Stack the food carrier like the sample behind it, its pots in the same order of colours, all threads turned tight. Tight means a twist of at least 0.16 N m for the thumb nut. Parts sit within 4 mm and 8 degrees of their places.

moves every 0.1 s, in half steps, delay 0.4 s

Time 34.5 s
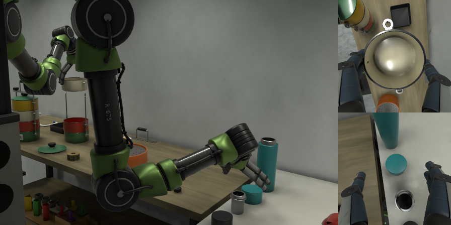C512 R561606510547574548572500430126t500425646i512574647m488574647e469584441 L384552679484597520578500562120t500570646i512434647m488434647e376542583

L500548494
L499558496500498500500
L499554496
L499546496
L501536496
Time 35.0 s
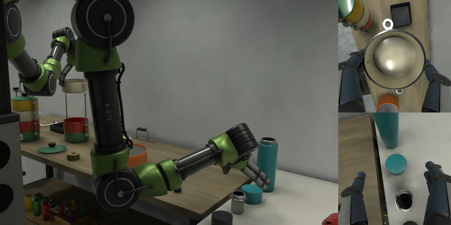C512 R561606510547574548572500430126t500425646i512574647m488574647e469584441 L384555679484597520578500562120t500570646i512434647m488434647e376543582

L501538496
L501554497
L499574498
L499594498
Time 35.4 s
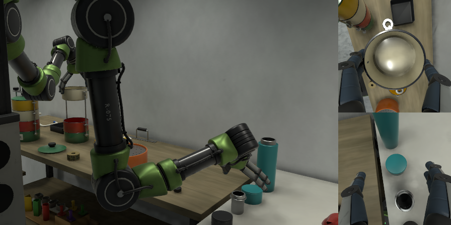C512 R561606510547574548572500430126t500425646i512574647m488574647e469584441 L384564679484597519578500563120t500570646i512434647m488434647e376547579

L499598496
L501584496
L501562496
L501542496
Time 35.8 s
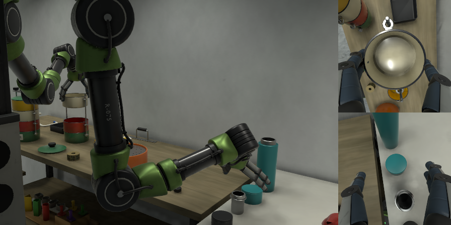C512 R561606510547574548572500430126t500425646i512574647m488574647e469584441 L384574679484597519578500563120t500571645i512434647m488434647e376550577

L501526497
L501514497
hold
hold
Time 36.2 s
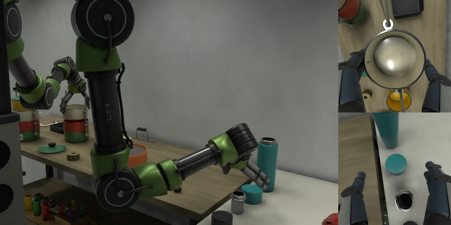C512 R561606510547574548572500430126t500425646i512574647m488574647e469584441 L384588679484597519578500563120t500571645i512434648m488434647e376554573

hold
L499498496t500493503i500506502m500507502
Lt500501500i500500501m500500501
Lt500501500i500499500m500498500
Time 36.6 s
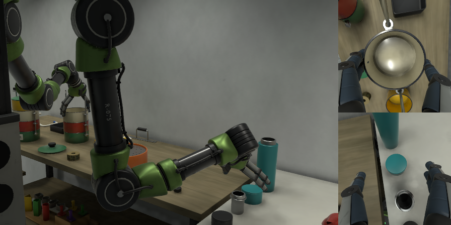C512 R561606510547574548572500430126t500425646i512574647m488574647e469584441 L384591679484597520578500563120t500571645i512434648m488434647e376555572

Lt500502500i500498500m500498500
Lt500503500i500497500m500497500
Lt500507498i500491498m500492498
Lt500507497i500492497m500492497
Lt500504498
Lt500501499
Lt500499500i500498499m500498499
L501488497m500499500
L501474497
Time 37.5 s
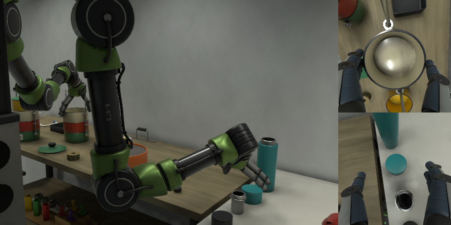C512 R561606510547574548572500430126t500425646i512574647m488574647e469584441 L384591679484597520578500563126t500579644i512425646m488426646e376555572

L501446497
L502416495503502501500
L512394487507502502500
L526384473516504503500
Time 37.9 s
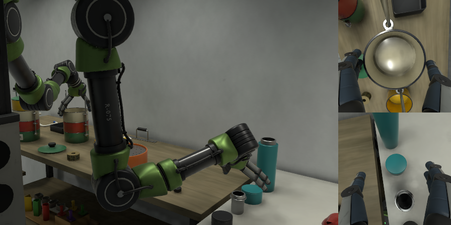C512 R561606510547574548572500430126t500425646i512574647m488574647e469584441 L384590679484597520578500563126t500579643i512422644m488422644e376555572

L544410456525508504500
L558456443534510505500
L569506432538512505500t500506497i500494496m500494496
L576546428540512505500
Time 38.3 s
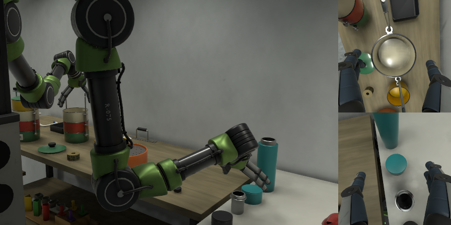C512 R561606510547574548572500430126t500425646i512574647m488574647e469584441 L385577678484596522578499562126t500579643i512422644m488422645e376554574

L579570424534514507500
L581582424528514507500
L583586423518514508500
L583586425512514510500
